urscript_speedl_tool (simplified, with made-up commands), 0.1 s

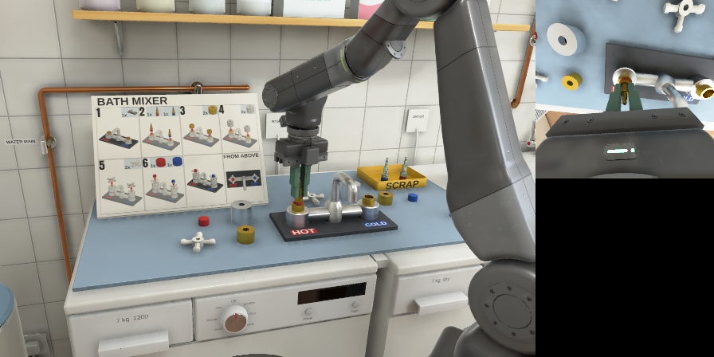R 82 371 895, 0 100 0, 88 0 47, 12. Base. Camera 471, 1 36 93, 100 -3 0

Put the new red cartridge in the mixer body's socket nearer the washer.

speedl(in_tool([0.002, -0.004, 0.006, 0.00, 0.00, 0.00]), a=5)
rq_move(255)
set_base([0.000, 0.000, 0.00])
